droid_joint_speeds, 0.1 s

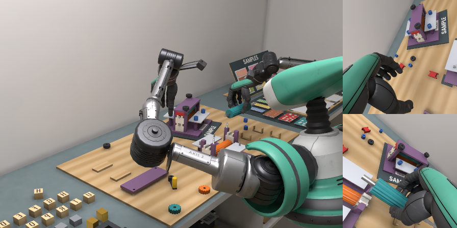R joints 146 53 -107 112 90 -68 46, 552 -143 991, 0 0 -100, 97 24 0, 27, tips 16 25 124, 21 68 125, 4 68 125, -12 67 121, -27 64 109. L joints 129 51 -81 97 93 -79 23, 581 161 1049, 0 -1 -100, -90 43 0, 60, tips 15 -10 124, 21 -84 126, 4 -85 125, -13 -84 121, -28 -86 109. Torso joints 124. Base. Camera -527 974 1566, 75 -56 -37, -59 -81 2

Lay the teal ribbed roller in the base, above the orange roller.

[-0.03, -0.57, 0.21, 0.03, -0.03, -0.11, 0.62, 0.87, 0.000, 0.000, 0.000, 0.000, 0.000, 0.000, 0.000, 0.000, 0.000, 0.000, 0.000, 0.000, 0.000, 0.000, 0.000, 0.00, 0.01, 0.00, 0.01, 0.00, 0.00, 0.00, 0.38, 0.000, 0.000, 0.000, 0.000, 0.000, 0.000, 0.000, 0.000, 0.000, 0.000, 0.000, 0.000, 0.000, 0.000, 0.000, 0.000, 0.000, 0.000, 0.00]
